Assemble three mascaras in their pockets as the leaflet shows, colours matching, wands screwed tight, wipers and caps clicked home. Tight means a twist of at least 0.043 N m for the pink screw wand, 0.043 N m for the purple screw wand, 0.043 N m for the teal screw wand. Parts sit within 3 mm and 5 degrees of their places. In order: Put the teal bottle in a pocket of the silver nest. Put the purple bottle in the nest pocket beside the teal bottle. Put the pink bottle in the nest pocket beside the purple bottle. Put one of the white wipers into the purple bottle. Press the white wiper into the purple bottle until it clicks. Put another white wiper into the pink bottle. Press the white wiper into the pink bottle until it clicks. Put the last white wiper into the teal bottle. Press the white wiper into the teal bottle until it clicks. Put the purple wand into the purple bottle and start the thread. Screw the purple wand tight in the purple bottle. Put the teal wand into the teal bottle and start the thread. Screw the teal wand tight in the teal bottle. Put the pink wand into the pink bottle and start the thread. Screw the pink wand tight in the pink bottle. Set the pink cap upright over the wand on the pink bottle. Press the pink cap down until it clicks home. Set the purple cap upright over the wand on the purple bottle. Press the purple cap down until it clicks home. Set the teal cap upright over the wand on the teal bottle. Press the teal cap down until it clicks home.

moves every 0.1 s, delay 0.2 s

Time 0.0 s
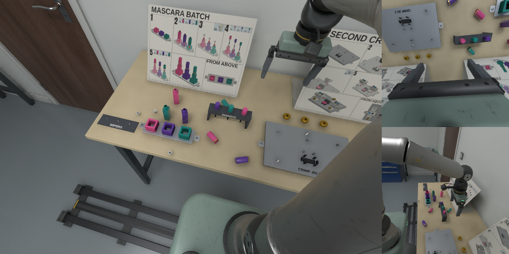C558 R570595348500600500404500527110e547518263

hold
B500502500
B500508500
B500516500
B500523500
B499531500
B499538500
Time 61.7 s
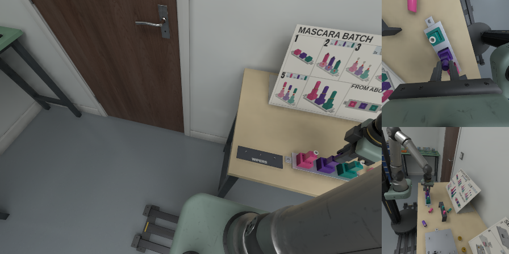C558 R615629300499600500434500425017e557517256

R500501500500559500500
R500501500499558500500
R500501500500559500500
R500501500500559500500
R500501500500559500500
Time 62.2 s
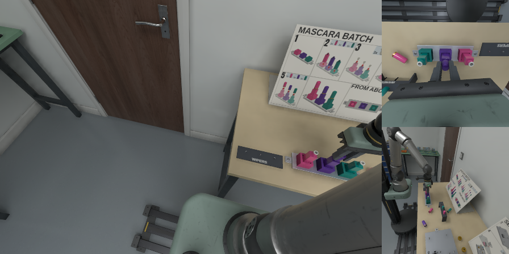C558 R615629300500600500404500527017e556517257

R500501500500559500500
R500501500500559500500
R500501500500559500500
R500501500500559500500
R500501500500558500500
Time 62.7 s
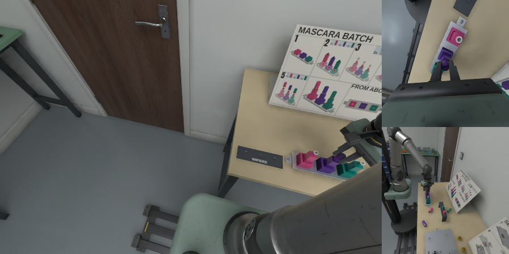C558 R615629300500600500483500598017e556517257

R500501500500558500500
R500501500500559500500
R500501500500559500500
R500501500500559500500
R500501500500559500500
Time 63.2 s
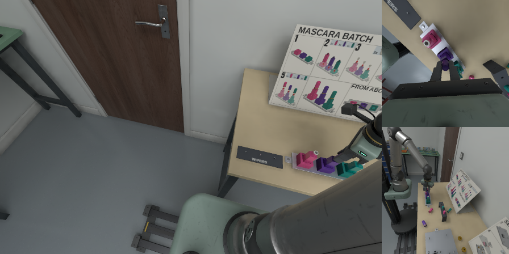C558 R615629300500600500581500559017e556517257

R500501500500559500500
R500501500500555500500
R500501500500534500500
hold
R500500500500502500500
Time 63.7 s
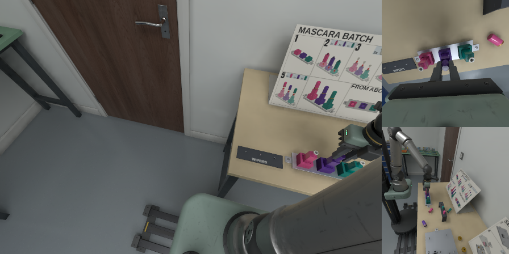C558 R615630300500600500589500455017e555517258

hold
hold
R500500500500499500510
hold
hold
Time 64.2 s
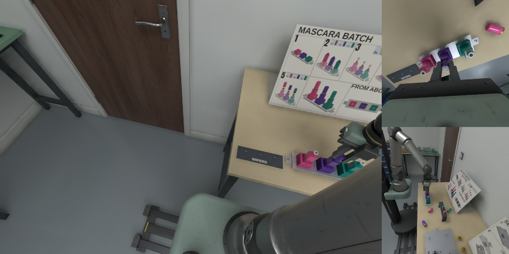C558 R615630300500600500584501445017e555517258

hold
R500500500500496500500
R500500500500476500500
R500500500500455500500
R500500500500445500500
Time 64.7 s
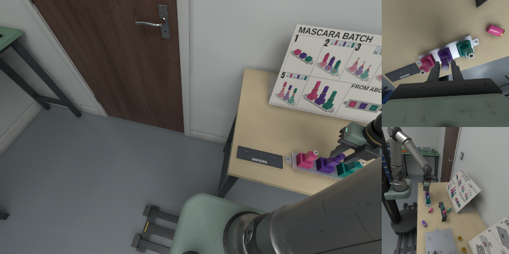C558 R615630300499600500588501452027e555517258

R500500500500444500500
R500500500500443500500
R501500500500443500500
R500500500500444500500
R500500500500444500500
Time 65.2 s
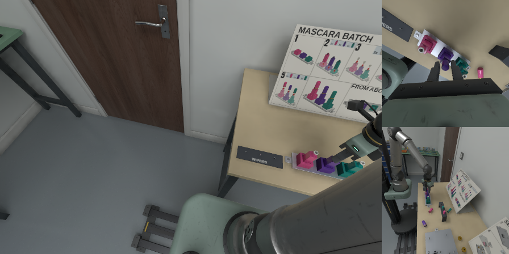C558 R615630300500600500586500552027e556517257

R500500500500443500500
R500500500500443500500
R500500500500443501500
R500500500500443501500
R500501500501444500500
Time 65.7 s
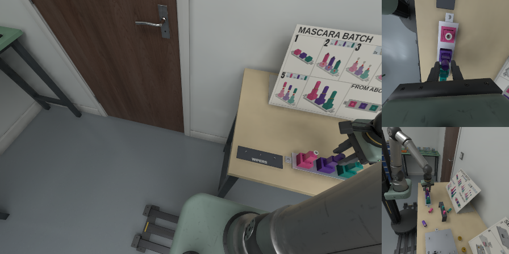C558 R615629300500600500495500600027e556517257

R500500500501444500500
R500500500500443500500
R500500500500443500500
R500500500500443500500
R500500500500443500500
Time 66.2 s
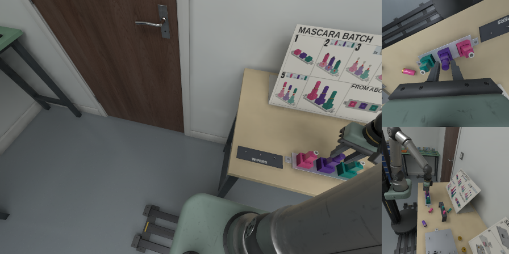C558 R615630300500600500410500543027e556517257

R500500500500443500500
R500500500500443500500
R500500500500444500500
R500500500501444500500
R500500500501443500500
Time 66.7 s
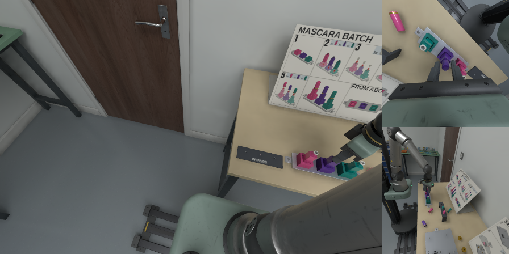C558 R615630300500600500420499440027e557517256

R500500500500443500500
R500500500500443500500
R500500500500447500500
R500500500500467500500
R500500500
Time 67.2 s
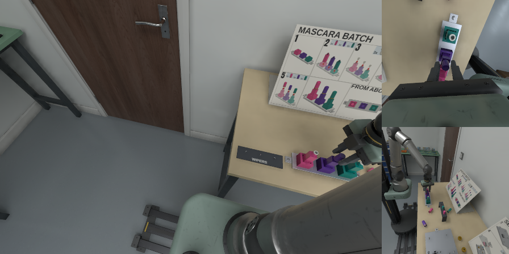C558 R615630300499600500514500401027e557517256

hold
hold
R500500500500500500484
hold
hold
hold
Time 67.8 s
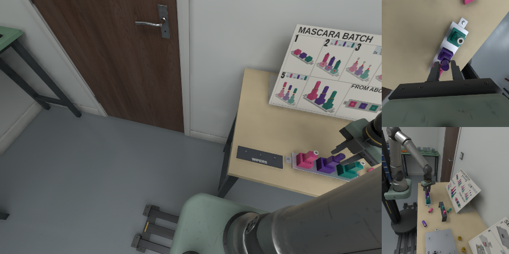C558 R615630300500600500533500406026e557517256

R500500500500513500500
R500500500500536500500
R500500500500552500500
R500500500500557500500
R500500500500557500500
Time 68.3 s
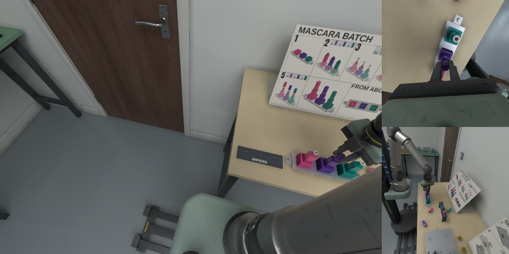C558 R615630300499600500508500400017e557517256

R500500500500557500500
R500500500499557500500
R500501500499557500500
R500501500500557500500
R500500500500557500500
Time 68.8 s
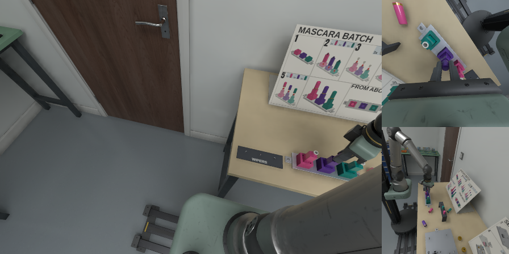C558 R615630300499600500410499456017e557517257

R500500500500557500500
R500500500499557500500
R500500500499557500500
R500501500500557500500
R500501500500557500500
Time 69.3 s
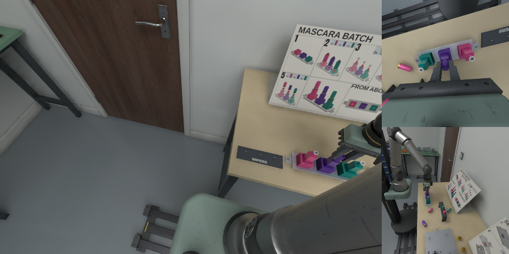C558 R615630300500600500413500550017e557517257

R500500500500557500500
R500500500500557500500
R500500500500557500500
R500500500500557500500
R500500500500557500500
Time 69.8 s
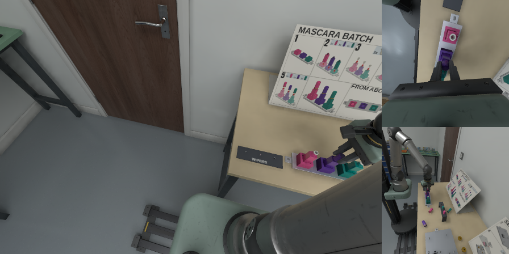C558 R615630300500600500504500600017e556517257

R500501500500557500500
R500501500500557500500
R500500500500557500500e497500505
R500500500500557500500
R500500500499557500500
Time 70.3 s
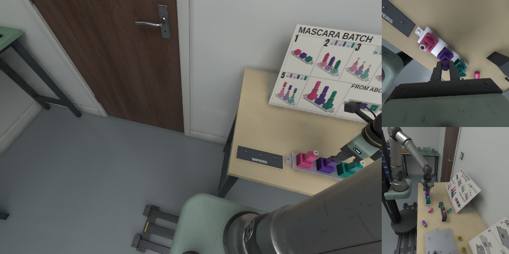C558 R615630300500600500590500543017e556517258

R500500500500557500500
R500500500500545500500
R500500500500522500500
hold
hold
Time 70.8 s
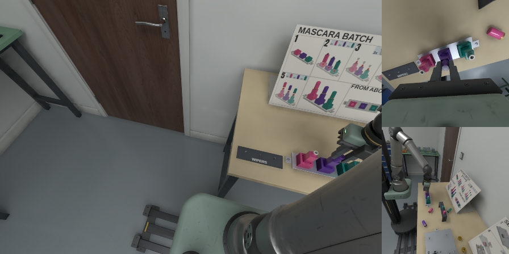C558 R615630300500600500585500447018e555517259

R500500500500500500514
hold
hold
hold
hold
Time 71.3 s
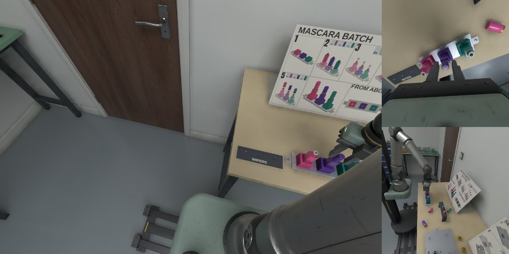C558 R615630300500600500582500443031e555517259

hold
R501487500500489500500
R504472501500476500500
R514462503500462500500
R526459506500451500500
R538467508500448501500
R546479510500448501500
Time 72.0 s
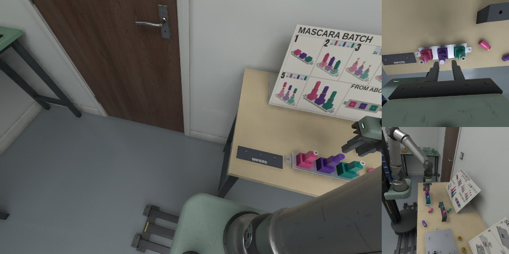C558 R619617301500600500599500484032e554517255

R552489512500447500500
R554495512500446500500
R555501512500446500500
R555506512501445500500
R553513511501445500500
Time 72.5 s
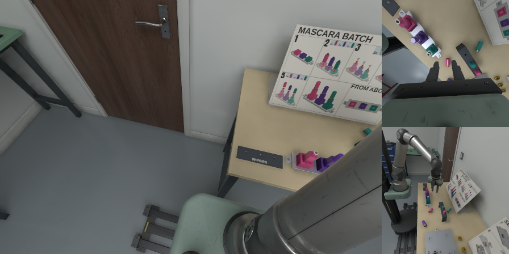C558 R646608307499600500566501575032e565522271

R549522510501446499500
R538534509501446499500
R525543505500450499500
R512540503500468499500
R503530501
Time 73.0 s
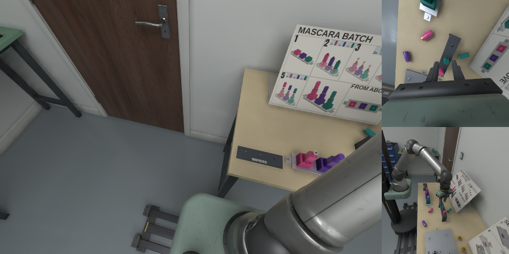C558 R671621313499600500471500596032e589535281

R499516500500498500500
R499506501500500500500
R500501500
hold
R500500500
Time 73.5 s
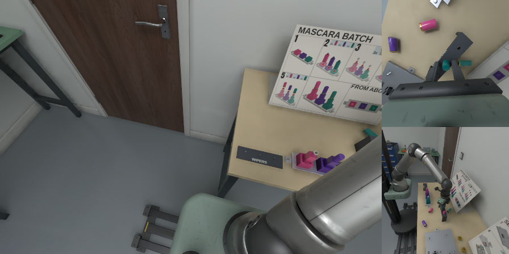C558 R672632313500600500453500588031e595539283

hold
hold
R500500500500500500479
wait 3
R500495500500495500500
R500483500500484500504
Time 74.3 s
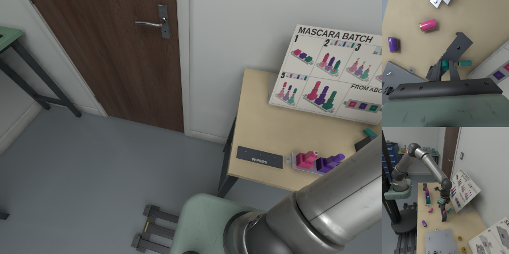C558 R672632313500600500453500588017e594539283

R500470500500471500500
R500460500500458500500
R497456498500449500500
R488458494500446500500
R477465490500446500500
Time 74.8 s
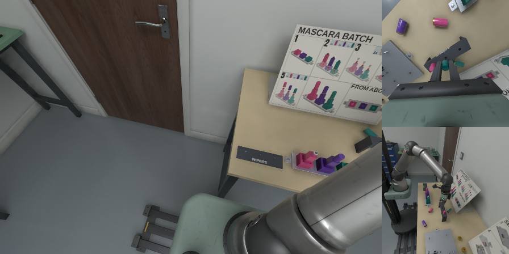C558 R672620313500600500421500561017e593536278

R467474486500446500500
R461483484500446501500
R458490483500446501500
R457495483500446500500
R456497483500446500500
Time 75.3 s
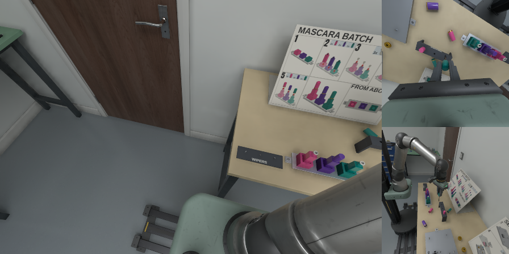C558 R659603307500600500407500464017e581525265

R457501483499447500500
R460508484499448500500
R468514488500456501500
R483519494500473501500
R495518498500487500500
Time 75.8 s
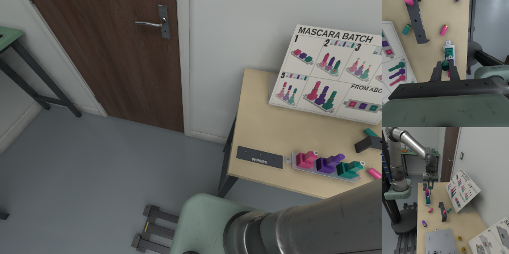C558 R635603298501600500482500402017e561518253

R499510500500495500500
hold
hold
hold
hold
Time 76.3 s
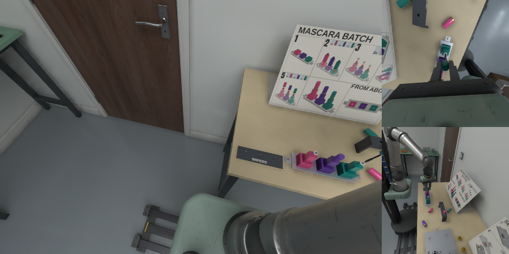C558 R631610296500600500509500400017e559517252

R500510500
R500520500
R500526500
R500529500
R500528500
R500524500
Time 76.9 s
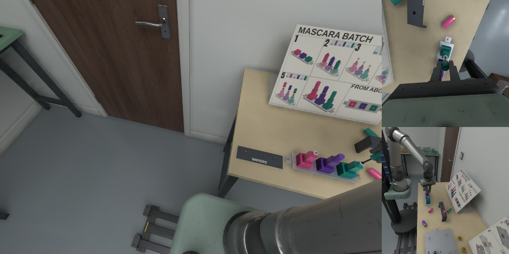C558 R631619296500600500509500400017e562518254

R500517500
R500511500500504500500
R500506500500525500500
R500502499500547500500
R500502499500557500500
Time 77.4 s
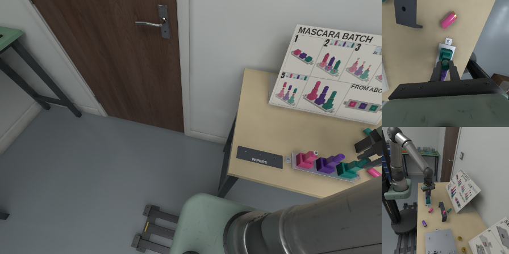C558 R631629296500600500501500400017e567519257

R500502500500559500500
R499502500500559501500
R499502500500560501500
R500502500500560500500
R500502500500559500500
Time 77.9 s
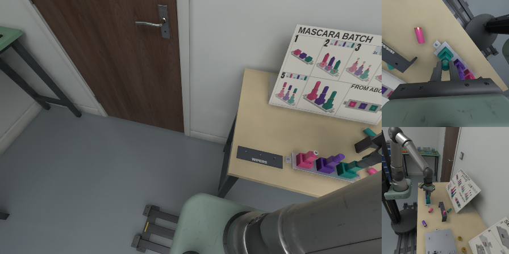C558 R631629296500600500413500451017e566519258

R499502500500559500500
R499502500500560500500
R500502500500560500500
R500502500500559501500
R500502500500559500500
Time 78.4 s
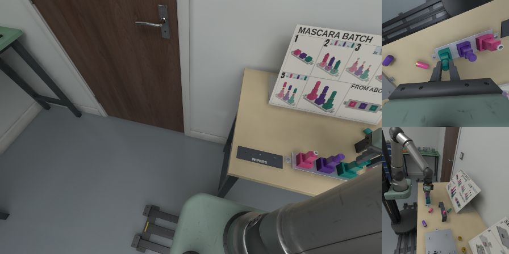C558 R630629296500600500418500558017e565519259

R500502500500560500500
R500502500500559500500
R500502501500559500500
R500502501500560500500
R500502500500560500500
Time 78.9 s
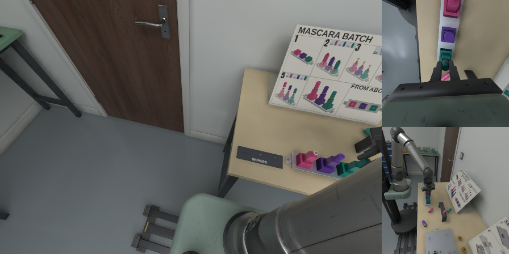C558 R631629296500600500516500599017e564519261

R500502500500559499500
R500502500500559499500
R500502500500559500500
R500502500500560500500e501501502
R500502500500560500500
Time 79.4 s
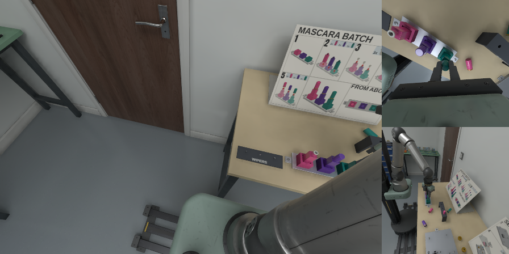C558 R631629296500600500596500529017e563519263

R500502500500555500500
R500502500500534500500
R500502500500513500500
hold
hold
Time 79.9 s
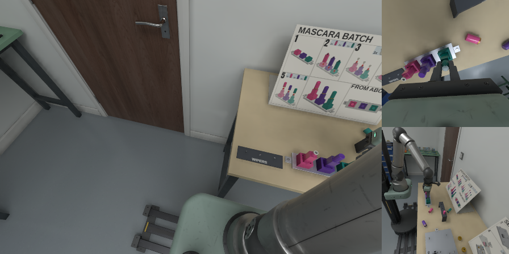C558 R631629296500600500584500446017e563520265

R500500500
hold
hold
hold
R500500500500500500510
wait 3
R500500500500498500500
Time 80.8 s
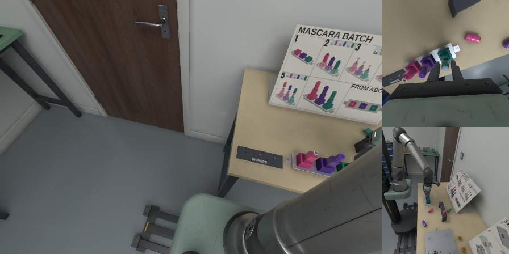C558 R631629296500600500584500445027e563520265

R500500500500480500500
R500500500500458500500
R500500500500447500500
R500500500500444500500
R500500500500443500500
R500500500500443500500
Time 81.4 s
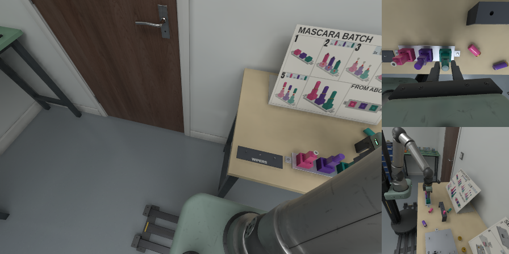C558 R631629296500600500600500495027e563520264

R500500500500443500500
R500500500500443501500
R500500500500443501500
R500500500500443500500
R499500500500444500500
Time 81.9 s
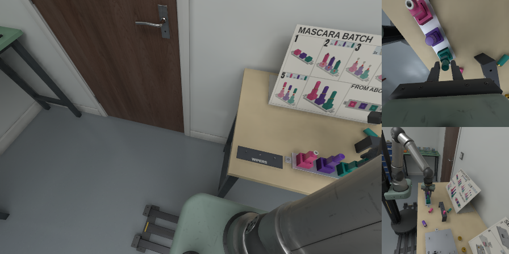C558 R631629296500600500542500591027e565519262

R500500500500444500500
R500500499500443500500
R500500500500443500500
R500501500500443500500
R500501500500443500500
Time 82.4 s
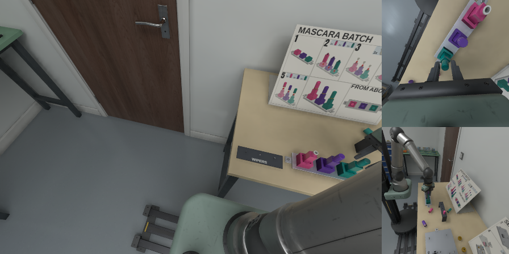C558 R630629296500600500448500586027e565519260

R500500500500443500500
R500500500500444500500
R500500500500444500500
R500500500500443500500
R500500500500443500500
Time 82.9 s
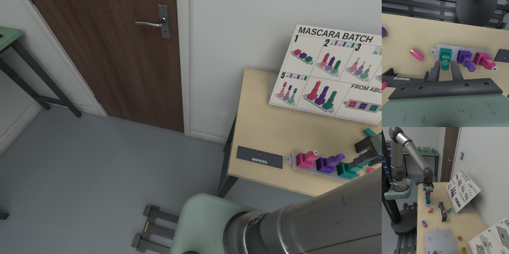C558 R630629296500600500400500495027e566519259

R500500500500443500500
R500500500500443500500
R500500500500445500500
R500500500500463500500
R500500500500486500500
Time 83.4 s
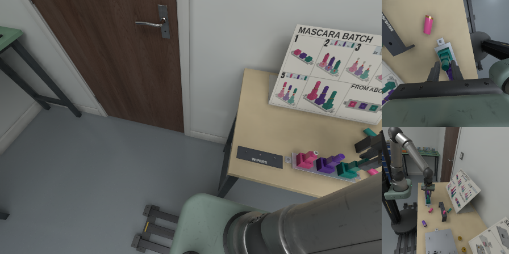C558 R630629296500600500458500409027e567519257

hold
R500500500500500500500
hold
R500500500500500500483
hold
hold
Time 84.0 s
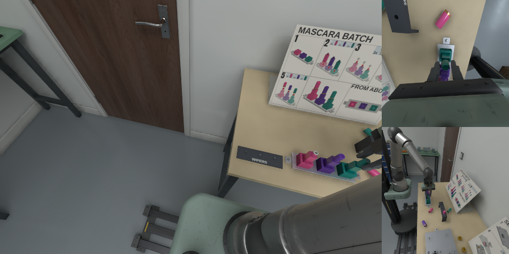C558 R630629296500600500490500400027e567519257

hold
R500500500500502500500
R500500500500520500504
R500500500500543500500
R500500500500556500500
R500500500499559500500
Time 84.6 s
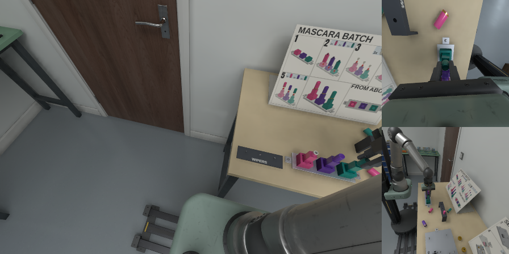C558 R630629296500600500478500403017e567519257

R500500500499559500500
R500500500500558500500
R500500499500558500500
R500500500500559500500
R500501500500559500500
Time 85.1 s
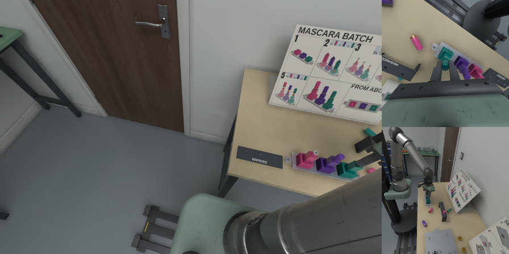C558 R631629296500600500403500475017e566519259

R500501500500559500500
R500500500500559500500
R500500500500559500500
R499500500500559500500
R499500500500558500500
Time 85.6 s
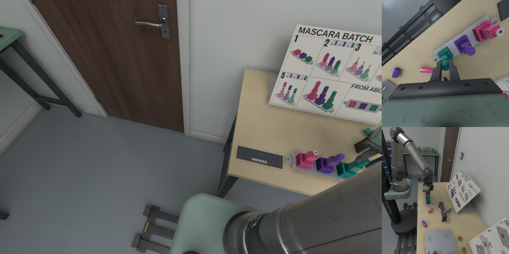C558 R631629296500600500436500576017e565519261

R500500500501558500500
R500500500501559500500
R500500500500559500500
R500500500500559500500
R500501500500559500500e500500500
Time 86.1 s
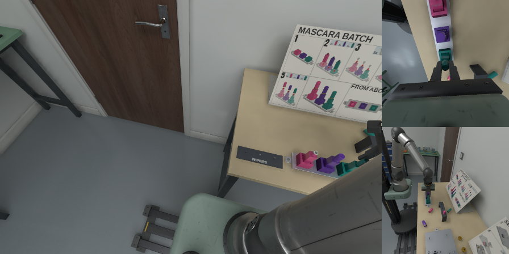C558 R631630296500600500540500591017e564519262

R500501500500559500500
R500500500500559500500
R500500501500559499500
R500500500500558499500
R500500500500557500500
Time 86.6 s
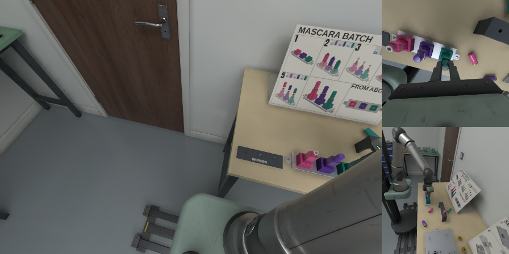C558 R630630296500600500600500503017e564520264

R500500500500539500500
hold
R500500500500503500500
R500500500500500500500
R500500500500500500510
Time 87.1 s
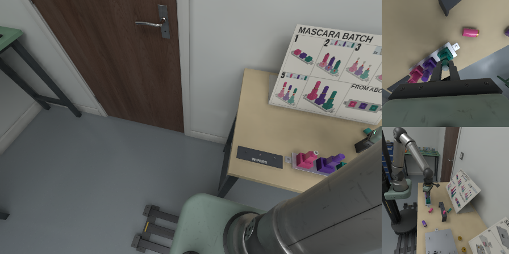C558 R630630296500600500572500431017e563520265

hold
hold
hold
R500500500500498500500
R500500500500480500500
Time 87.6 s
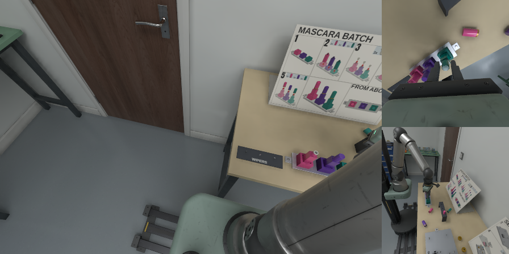C558 R630630296500600500572500431027e563520265

R500500500500458500500
R500500500500447500500
R500500500500444500500
R500500500500443500500
R500500500500443500500
